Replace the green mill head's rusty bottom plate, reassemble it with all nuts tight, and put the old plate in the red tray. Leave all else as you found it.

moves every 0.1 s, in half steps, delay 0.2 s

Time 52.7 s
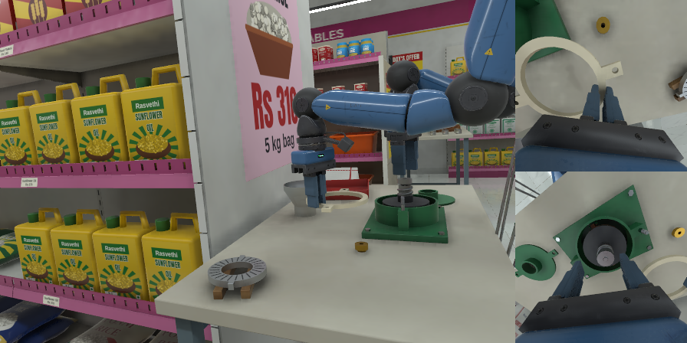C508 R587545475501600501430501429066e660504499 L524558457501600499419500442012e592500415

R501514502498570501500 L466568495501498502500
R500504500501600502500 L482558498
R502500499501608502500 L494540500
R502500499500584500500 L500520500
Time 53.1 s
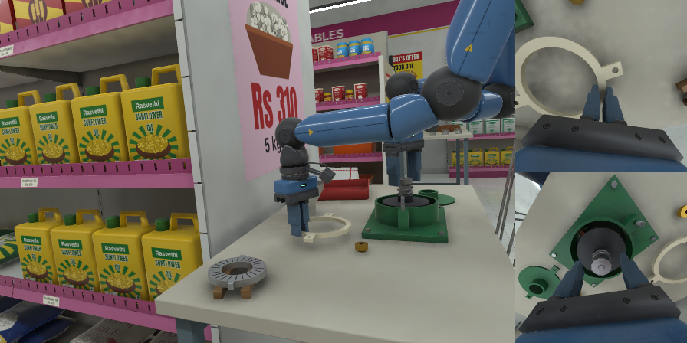C508 R586549475500600500405500467066e661503499 L516573455500600500419500441012e584497418

R500500500500540500500
hold
hold
hold
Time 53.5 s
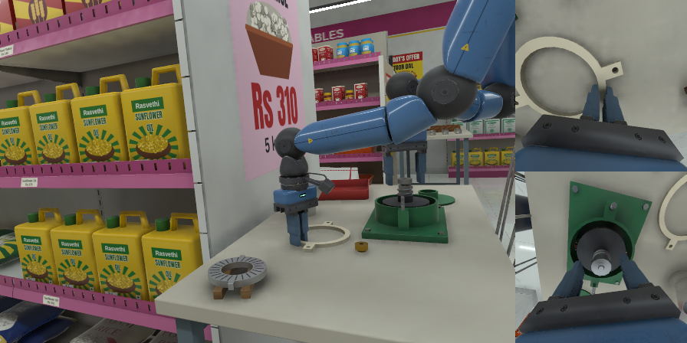C508 R586549474500600500400500505066e661503499 L516576455500600500419500441012e584497418

R500498500500500500460 L500502500
R500498500500500500460
R500500500500500500460
R500500500
R500500500500500500460
R500500500500500500473
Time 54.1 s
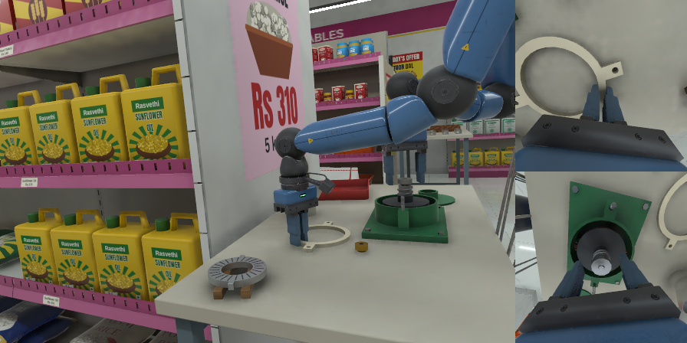C508 R586549474500600500400500505051e661503499 L516576455500600500419500441012e583497418

hold
hold
hold
hold
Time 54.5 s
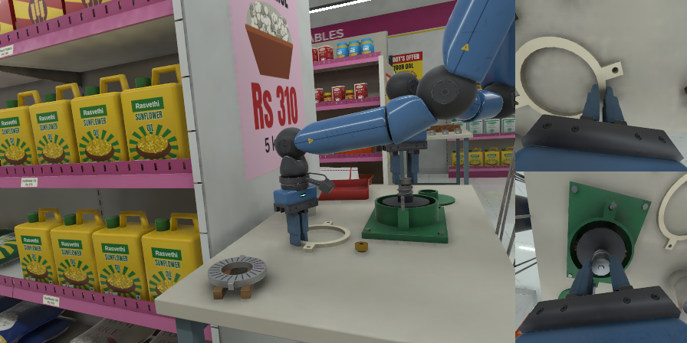C508 R586549474500600500400500505031e661503500 L516576455500600500419500441012e583497418

R502500499500476500500
R500500500499432498500
R500500500499402498500
R500500500499394498500
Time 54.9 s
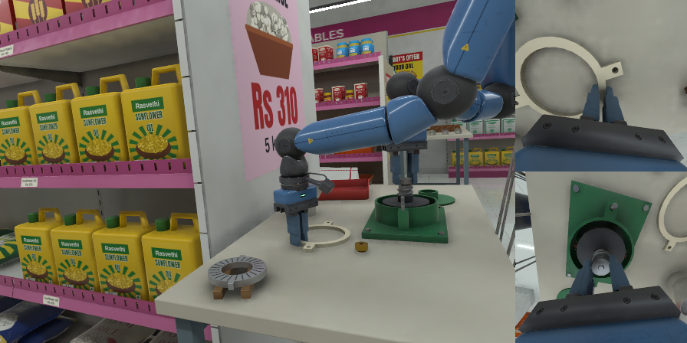C508 R586549474500600500400500491031e661503500 L516576455500600500419500441012e583497418

R500500500499394498500
R500500500500394500500
R500500500502394499500
R500500500502394499500
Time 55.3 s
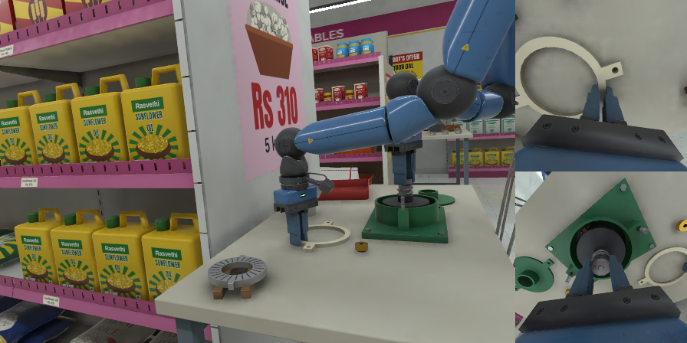C508 R586549474500600500437500422031e661503500 L516576455500600500419500441012e583497418

R500500500502392499500
R500500500502392499500
R500500500502394499500
R500500500502394499500
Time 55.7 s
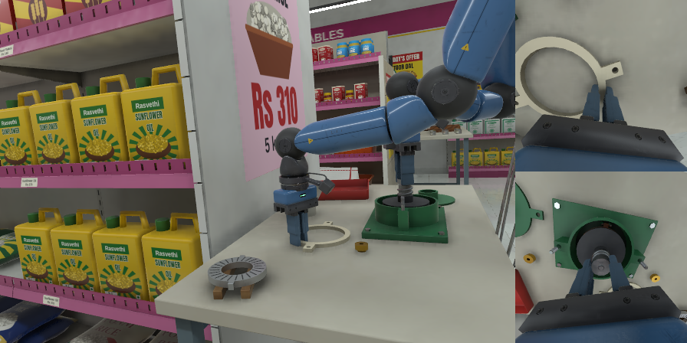C508 R586549474500600500514500401031e661503500 L516576455500600500419500441012e583497418

R500500500502394499500
R500500500502392499500
R500500500503394501500
R500500500503394501500
